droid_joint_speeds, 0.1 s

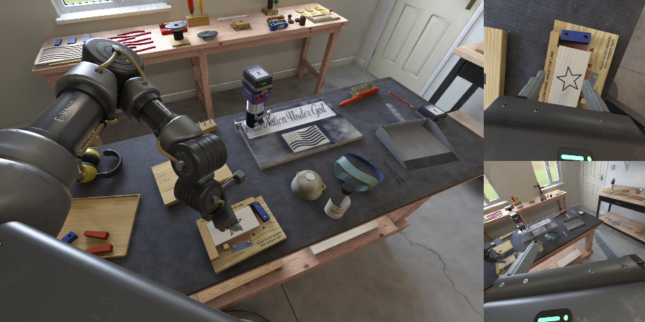R joints 110 144 -45 144 -53 37 -70, 209 -484 500, 94 19 -29, 22 -97 7, 110. L joints 89 26 -121 136 -61 -42 -33, 390 156 80, 30 -18 -94, -69 -72 -8, 71. Torso joints 831. Base. Head 20 50. Camera 123 26 669, 60 22 -77, 34 -94 0

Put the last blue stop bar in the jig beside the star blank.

[0.02, 0.01, -0.02, 0.01, 0.00, 0.00, -0.01, 0.00, 0.39, 0.44, -0.13, 0.06, 0.08, 0.36, -0.17, 0.67, 0.006, 0.000, 0.000, 0.00, 0.00, 0.00]
